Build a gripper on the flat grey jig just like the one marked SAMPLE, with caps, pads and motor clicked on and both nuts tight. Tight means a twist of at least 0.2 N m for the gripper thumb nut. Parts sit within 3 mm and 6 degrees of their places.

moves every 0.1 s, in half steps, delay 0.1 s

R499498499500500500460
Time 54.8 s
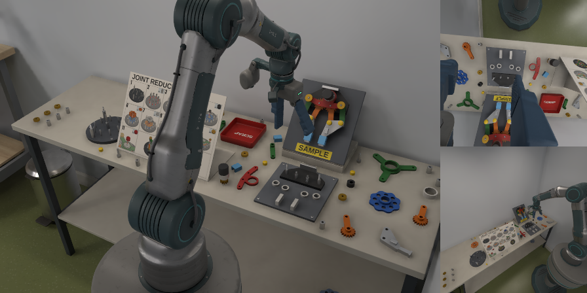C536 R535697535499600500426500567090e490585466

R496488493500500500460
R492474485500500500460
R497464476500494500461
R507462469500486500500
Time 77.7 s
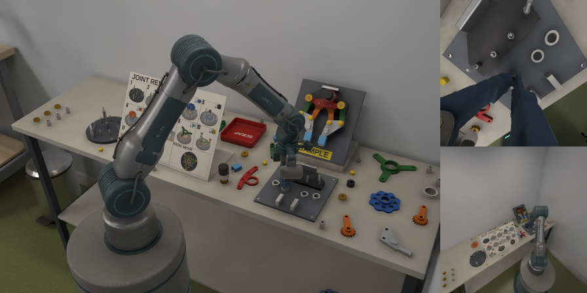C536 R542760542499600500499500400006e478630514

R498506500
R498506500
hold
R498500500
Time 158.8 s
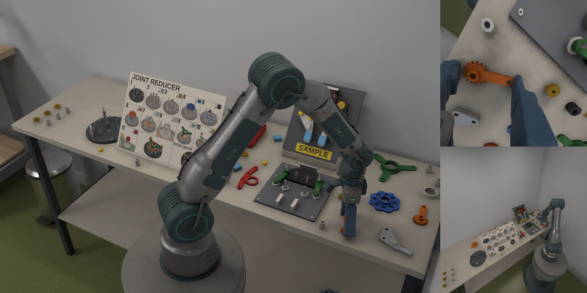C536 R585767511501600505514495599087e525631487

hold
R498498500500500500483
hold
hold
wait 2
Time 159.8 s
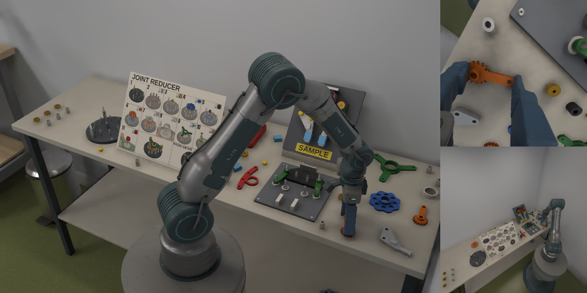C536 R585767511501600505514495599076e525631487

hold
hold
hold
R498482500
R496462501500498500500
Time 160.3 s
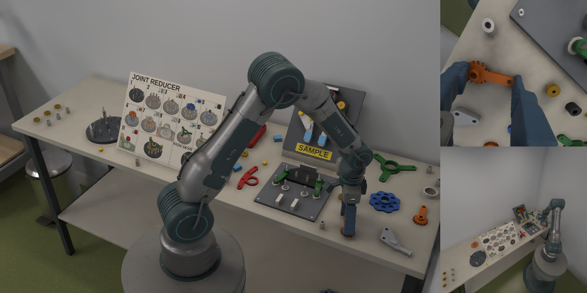C536 R585767511501600505514495599076e525631487

R492436503500488500500
R489422506500474500500
R483428510500456500500
R479446513498442500500
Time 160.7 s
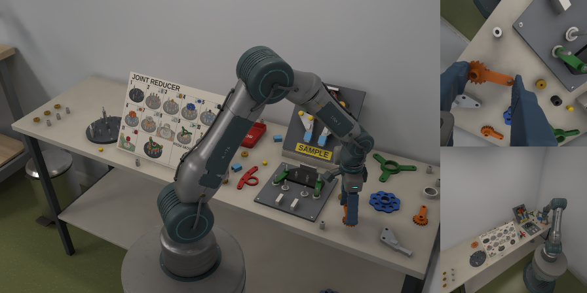C536 R584754512501600505501495600076e518626485

R475466517498436502500
R473478518500434502500
R472488517499432502500
R474494515500432500500
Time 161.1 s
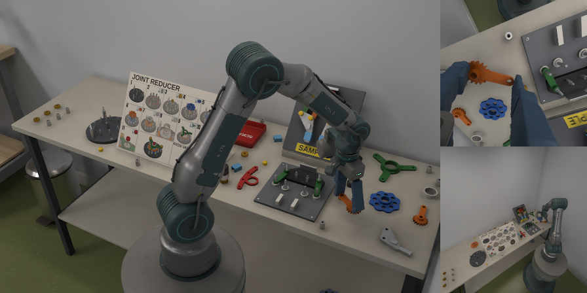C536 R579748516498600505456495590076e513623485

R473496515500434500500
R472496517499434502500
R473496516499434501500
R474498516500434500500
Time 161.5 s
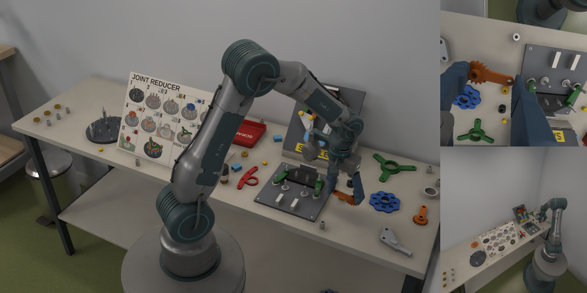C536 R574748519496600503419495559076e511622486

R475498516500432500500
R474498515499432498500
R473498515497434499500
R473498516500434500500
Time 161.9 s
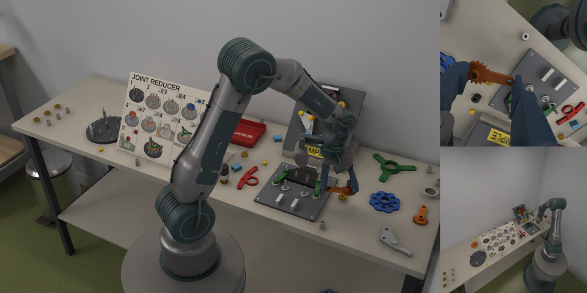C536 R569748522495600500401495514076e509622488

R475496516500432500500
R475496515500432500500
R475496516498434500500
R474498517498434499500
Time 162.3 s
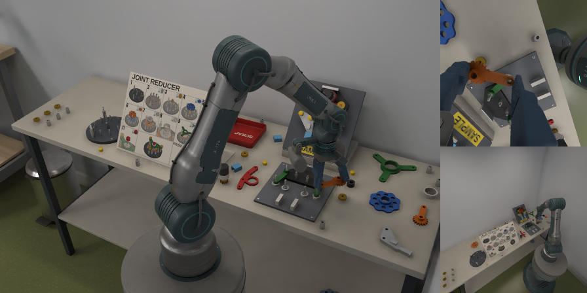C536 R564748525496600498406495467076e506621489

R473500517500434500500
R475500516500432500500
R475500514500432500500
R475502515500434500500
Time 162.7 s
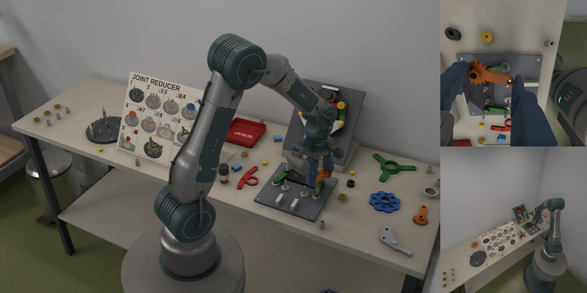C536 R560748529497600496432495427076e503620491

R477506513502442499500
R482510513502450499500
R488516508500466500500
R493520503500482500500
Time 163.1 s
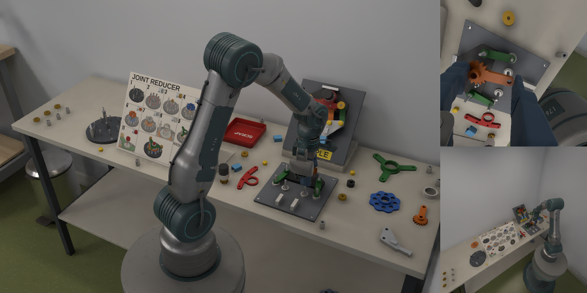C536 R556750532499600496466496406076e501620492

R496514501
hold
hold
hold
R499500498
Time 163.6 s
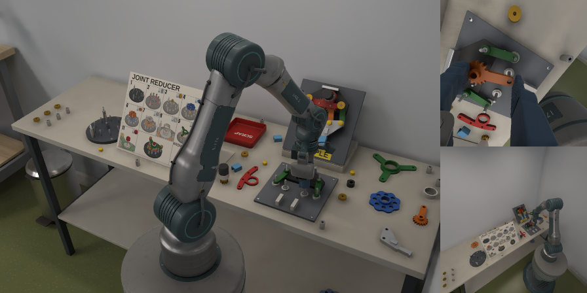C536 R555753532499600496471496405076e503621494

R500504500499500498500
R500508500
R498510501
R498508499
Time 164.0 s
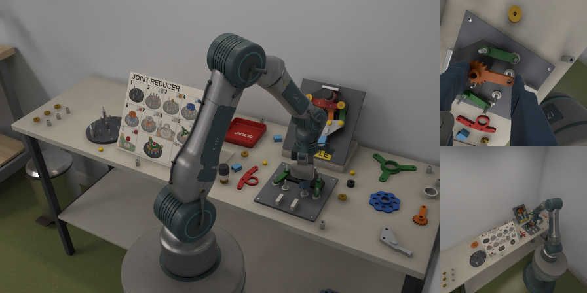C536 R556754532500600495471495405076e503621494

R498508499
R498508499
R499510498
R500510500
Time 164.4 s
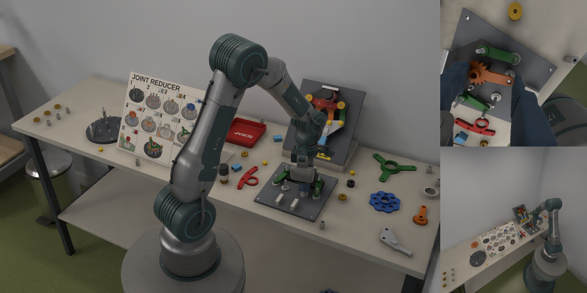C536 R555757532500600495470495405076e504622495

R498510499
R498508499
R498508499
R498508499
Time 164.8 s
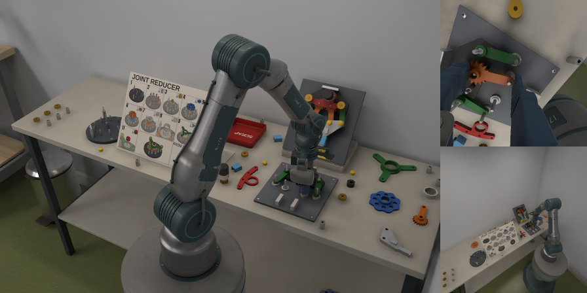C536 R556759532500600495470496405076e506623496

R498510499
R498510499
R498510499
R498506499
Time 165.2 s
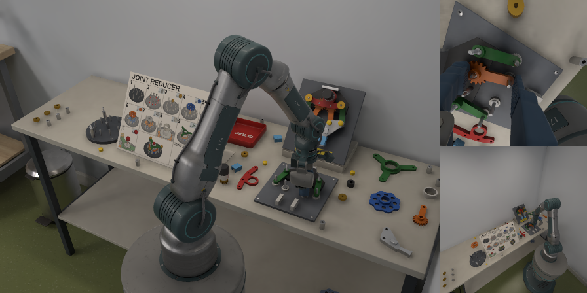C536 R555762532500600495470496405076e507624498

hold
hold
R498500499500500500510
R498500499500500500506
hold
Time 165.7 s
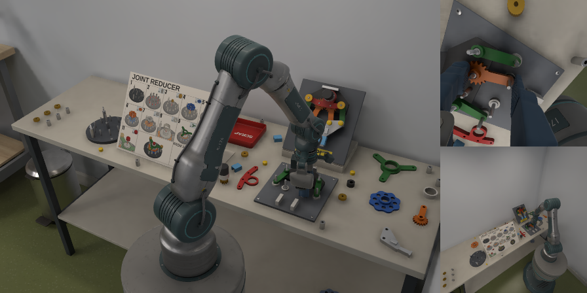C536 R555762532500600496470496405084e508624498

hold
hold
hold
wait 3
R499480498
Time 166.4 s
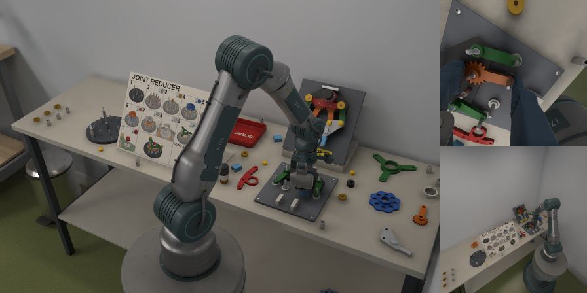C536 R555762532500600496470496405082e508624498

R499462498
R503448497500506500500
R511448495500516500504
R532460494500536500500
